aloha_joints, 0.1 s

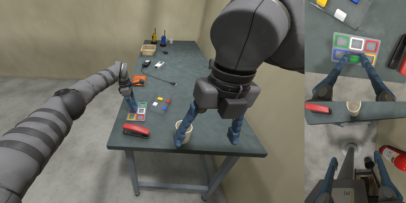R joints 103 32 -68 126 -113 134 -139, 327 -94 313, 0 0 -100, 17 -99 0, 124. L joints 81 16 -83 31 -116 97 -102, 726 204 40, 1 -21 -98, -100 -7 0, 34. Camera 105 11 598, 77 10 -63, 13 -99 0
[1.406, 0.278, -1.454, 0.546, -2.027, 1.692, -1.777, 0.27, 1.792, 0.557, -1.186, 2.204, -1.976, 2.340, -2.430, 1.00]

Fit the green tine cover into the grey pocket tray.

[1.392, 0.256, -1.452, 0.501, -2.022, 1.675, -1.805, 0.23, 1.792, 0.557, -1.186, 2.205, -1.976, 2.340, -2.429, 1.00]
